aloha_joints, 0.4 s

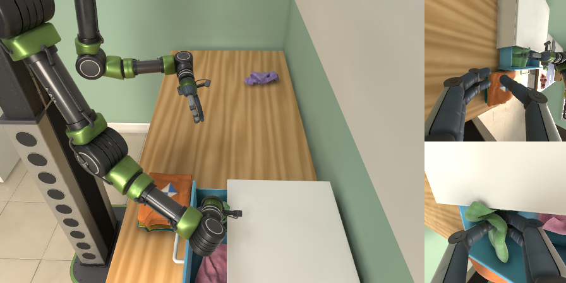R joints 28 14 57 64 -105 58, 485 -248 885, 9 52 -85, 0 -85 -52, 0, tips 0 -4 141, 12 8 144, -12 8 144. L joints 11 -17 106 81 -90 73, 408 80 1016, 30 -62 -73, -7 -78 63, 15, tips 0 16 145, 12 -16 147, -12 -15 146. Torso joints 803. Base. Camera 503 -865 1765, -3 74 -67, 100 3 -1
[0.195, -0.294, 1.858, 1.416, -1.574, 1.281, 0.12, 0.000, 0.016, 0.145, 0.012, -0.016, 0.147, -0.012, -0.015, 0.146, 0.485, 0.240, 0.987, 1.110, -1.829, 1.015, 0.00, 0.000, -0.004, 0.141, 0.012, 0.008, 0.144, -0.012, 0.008, 0.144, 0.803, 0.000, 0.000, 0.000]

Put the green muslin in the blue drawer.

[0.195, -0.294, 1.857, 1.416, -1.574, 1.281, 0.12, 0.000, 0.016, 0.146, 0.012, -0.016, 0.146, -0.012, -0.015, 0.146, 0.536, 0.246, 0.929, 1.108, -1.791, 0.901, 0.00, 0.000, 0.009, 0.134, 0.012, -0.005, 0.138, -0.012, -0.005, 0.138, 0.803, 0.000, 0.000, 0.000]
